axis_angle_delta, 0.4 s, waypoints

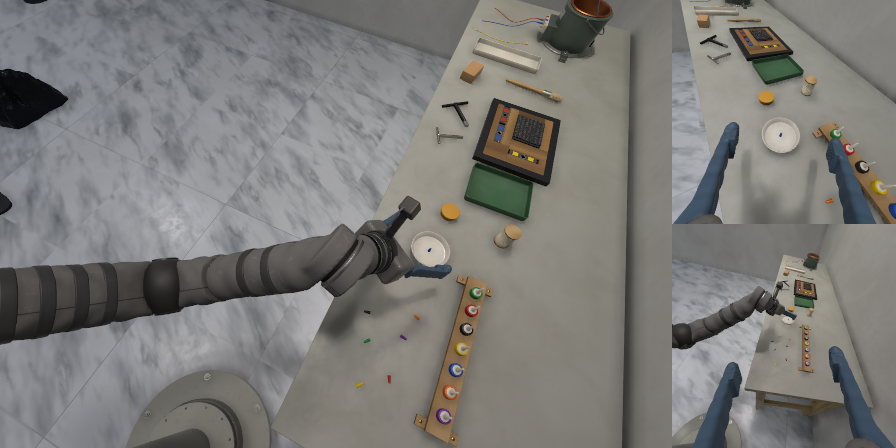R 425 -89 408, 57 59 -57, 82 -49 31, 124. L 758 262 123, 77 19 -61, 24 -97 1, 124. Camera 505 76 667, 17 44 -88, 96 -28 4

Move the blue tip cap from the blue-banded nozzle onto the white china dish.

right position: 0.0 0.0 0.0
left position: -0.1 0.0 0.2; rotation: -0.01 1.00 0.07 0.2
